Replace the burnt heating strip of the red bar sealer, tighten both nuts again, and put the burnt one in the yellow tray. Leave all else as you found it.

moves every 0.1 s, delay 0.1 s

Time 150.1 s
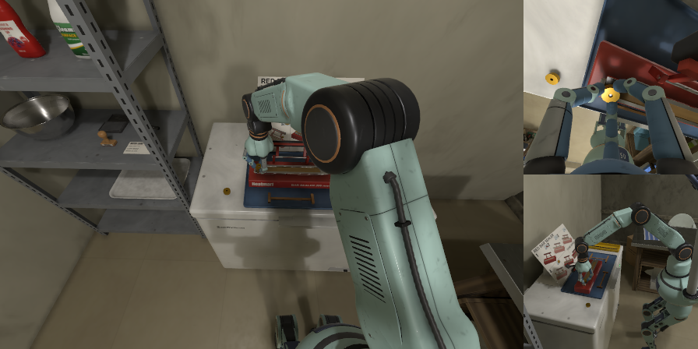C552 R497644371500600500599500484021t500481646i518502645m485512646e528541300 E500552

Rt500499500i501501500m499500500
Rt500497500i503502500m497501500
Rt500495500i504503500m496502500
Rt500485500i512512501m486506500
Ri509511501
Rt500491500i507510501m491503500
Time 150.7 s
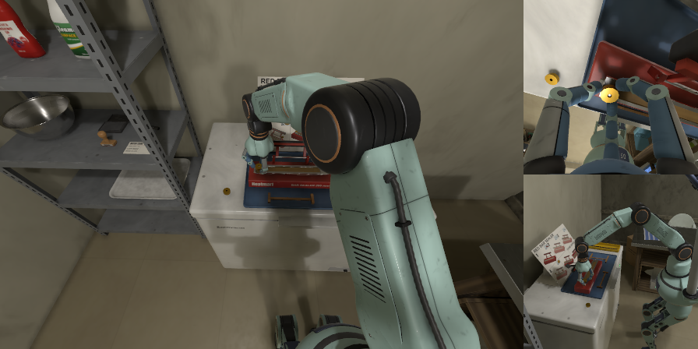C552 R497644371500600500599500484040t500471647i525509646m477515646e528540300 E500552

Rt500498500i502505501
hold
hold
Ri500501500
R500499500
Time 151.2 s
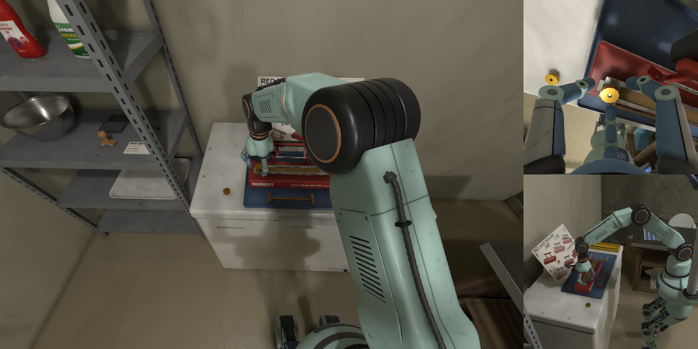C552 R497644371500600500599500484051t500466647i529516647m471517646e528540300 E500552

R500492499500499500500
R499484498500496500500
R494478495500485500500
R488477491500473500500
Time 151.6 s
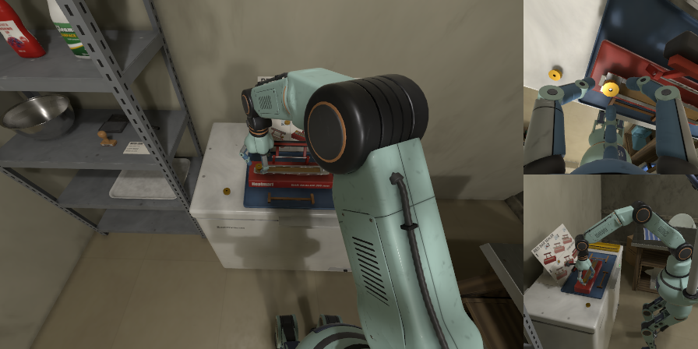C552 R496638370500600500600500494052t500466647i529517647m471517646e529538298 E500552

R480485488500461500500
R473497486500453500500
R470502486500450500500
R469503486500448499500
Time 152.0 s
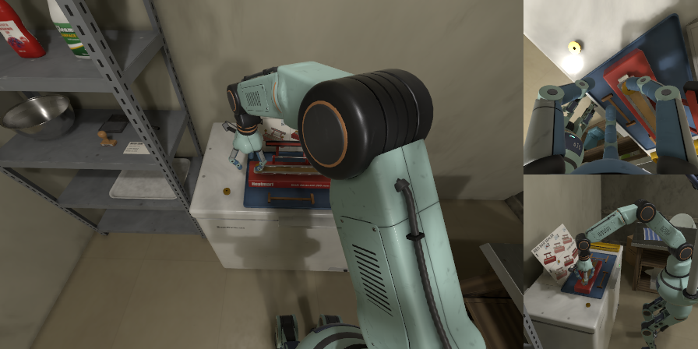C552 R486634364500600500582500557052t500466647i529517647m471517646e525536294 E500552

R469504486500448499500
R470507486500448500500
R472516488500449500500
R475525490500451500500
